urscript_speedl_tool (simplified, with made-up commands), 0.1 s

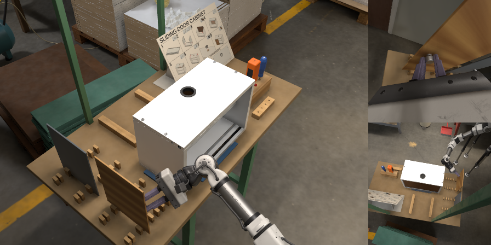R -116 961 568, -85 39 -36, -52 -74 42, 21. Base. Camera 1114, 0 72 69, 100 -1 0

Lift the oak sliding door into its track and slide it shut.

speedl(in_tool([0.122, -0.054, -0.085, -0.15, -0.31, 0.09]), a=5)
rq_move(255)
set_base([0.000, 0.000, 0.00])
